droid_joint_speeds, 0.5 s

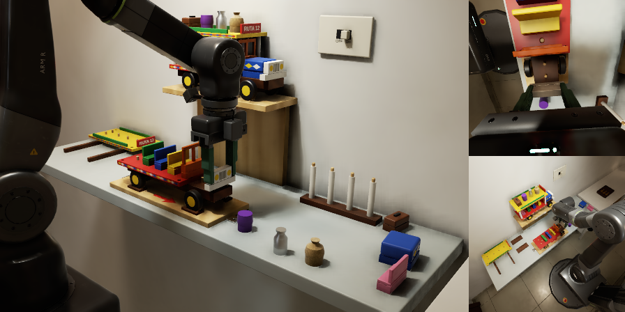R joints 11 18 102 0 60 -100, 413 -139 891, 0 0 -100, 100 -2 0, 53. Torso joints 334. Base. Camera -253 -732 1222, 73 61 -32, 64 -77 1

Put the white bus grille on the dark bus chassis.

[0.00, 0.02, 0.02, 0.00, -0.03, 0.00, 0.38, 0.000, 0.000, 0.000, 0.000]
